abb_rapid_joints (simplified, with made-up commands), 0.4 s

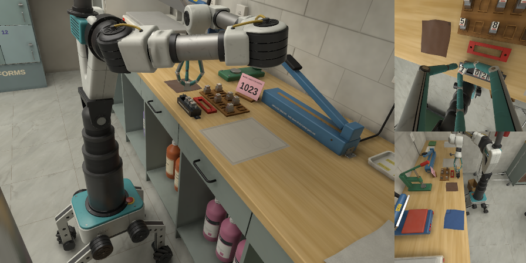R joints 112 51 -98 131 -83 68 13, 377 -38 959, 13 31 -94, -37 -87 -34, 18, tips 0 -14 199, 14 8 200, -14 7 200. Torso joints 289. Base. Camera -201 -948 1424, 49 68 -55, 84 -54 8
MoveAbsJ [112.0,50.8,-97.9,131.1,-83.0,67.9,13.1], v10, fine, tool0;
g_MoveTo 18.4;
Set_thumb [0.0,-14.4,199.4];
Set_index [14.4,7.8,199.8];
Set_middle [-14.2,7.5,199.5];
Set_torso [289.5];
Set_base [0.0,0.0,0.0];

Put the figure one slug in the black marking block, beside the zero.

MoveAbsJ [108.0,55.1,-98.6,129.9,-78.9,67.6,-12.0], v60, fine, tool0;
g_MoveTo 3.5;
Set_thumb [0.0,-15.1,199.6];
Set_index [3.4,5.7,196.7];
Set_middle [-4.2,5.5,197.5];
Set_torso [292.0];
Set_base [0.0,0.1,0.0];
